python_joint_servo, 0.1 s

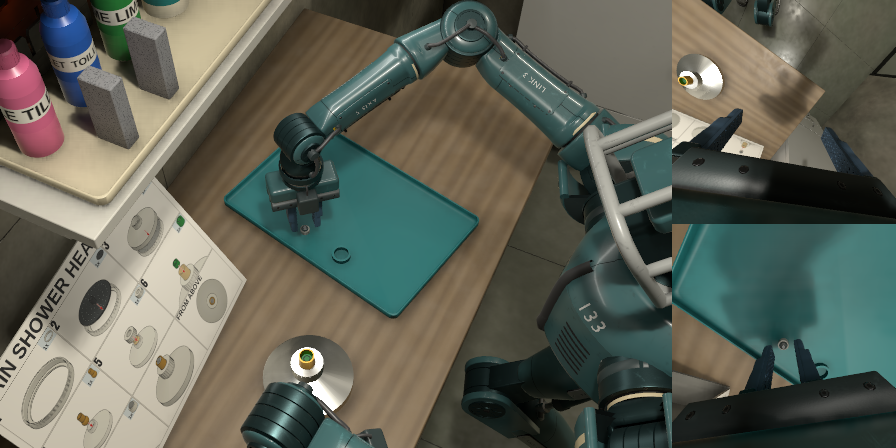R joints 117 32 -126 82 -63 75 108, 534 -207 35, 0 0 -100, -93 -36 0, 29. L joints 144 43 -126 74 -56 104 -157, 471 332 261, 0 0 -100, 0 100 0, 110. Torso joints 244. Base. Camera 382 638 1221, 7 -58 -81, -99 -10 -1
right.servo_j([2.049, 0.557, -2.193, 1.434, -1.105, 1.302, 1.893])
right.gripper.move(0.029)
left.servo_j([2.509, 0.754, -2.206, 1.296, -0.978, 1.823, -2.739])
left.gripper.move(0.110)
torso.move(0.244)
base.move(0.000, 0.000, 0.000)

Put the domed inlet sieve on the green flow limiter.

right.servo_j([2.031, 0.556, -2.198, 1.436, -1.117, 1.281, 1.898])
